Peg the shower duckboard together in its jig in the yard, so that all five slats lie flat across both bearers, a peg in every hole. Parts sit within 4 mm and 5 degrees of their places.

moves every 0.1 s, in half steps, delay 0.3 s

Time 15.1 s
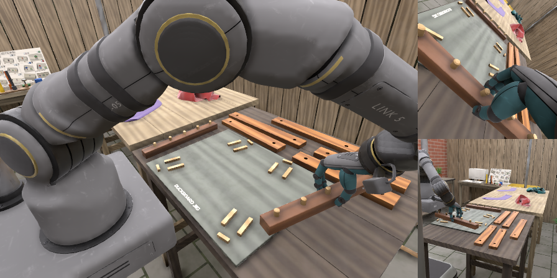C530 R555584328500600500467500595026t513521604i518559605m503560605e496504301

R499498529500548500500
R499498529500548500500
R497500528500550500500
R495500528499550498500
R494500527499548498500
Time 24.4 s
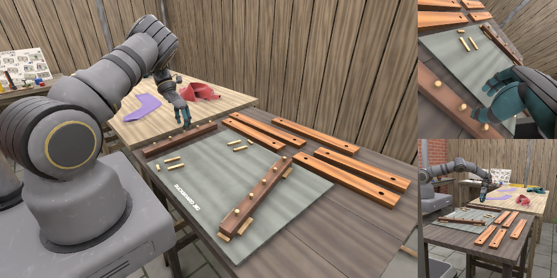C530 R473587427500600499560499420035t512515605i518563605m503563605e471516373

hold
hold
hold
R504500498
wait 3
R499530498
R499558498
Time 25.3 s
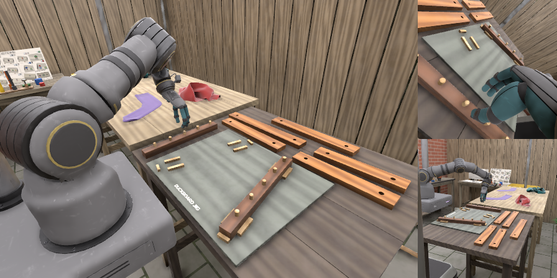C530 R473587428500600500560500420035t512515605i518563605m503563605e469517374

R497570499
R499562498
R499550498
R501542497
R502528499
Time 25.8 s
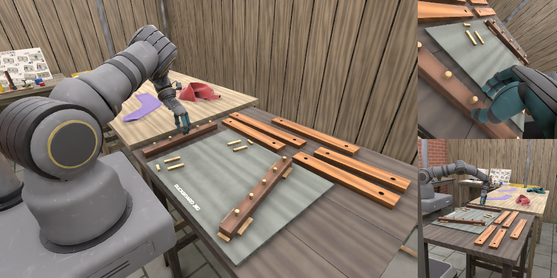C530 R473595428500600500560500420035t512515605i518563605m503563605e469520375

R500514500
hold
hold
hold
Rt500506500i500495500m500496500
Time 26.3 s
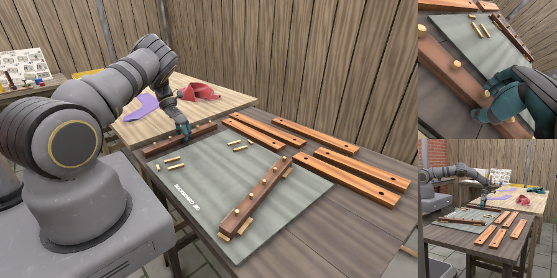C530 R473601428500600500560500420035t512515605i518563605m503563605e469524376

hold
Rt500506500i500495500m500496500
Rt500500499m500496500
Ri500500499m500496501
Rt500505499i500498499m501500500
Rt501510498i500495499m500500499
Rt501514497i500493499m500499498
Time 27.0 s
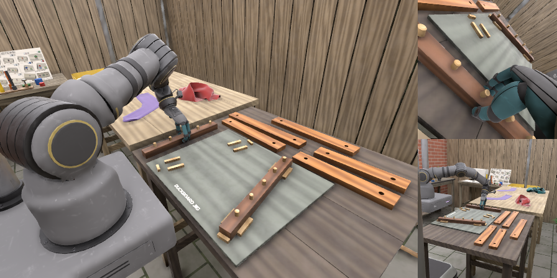C530 R472601428500600500560500420028t512518605i518559606m503559605e469524376

R502480499m500497499
R503444497t501512498i500492499
R515422480497504499500t501511498m500496499
R535424454490512498500i499492498
R556446428485520496500
R569472409480526494500
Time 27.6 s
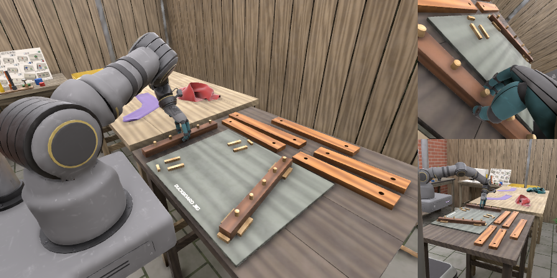C530 R472599428500600500560500420026t513521604i518559605m504560605e469523376

R576490399478528494500e543470459
R580500393475530493500e540476461
R575508402478526494500
R561518419482522495500
R541522445489514496500
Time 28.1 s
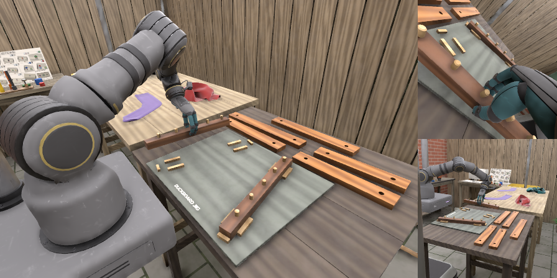C530 R483589414502600491549491413025t513521604i517558605m503559605e476514369

R521516469
hold
hold
hold
hold
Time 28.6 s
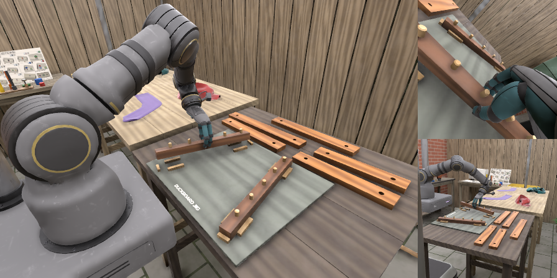C530 R494592399503598480537480409025t513521604i517558605m503559605e482512363

R500510500499500498500
R500520500498500496500
R500526500
R500522500501500497500
R503516503
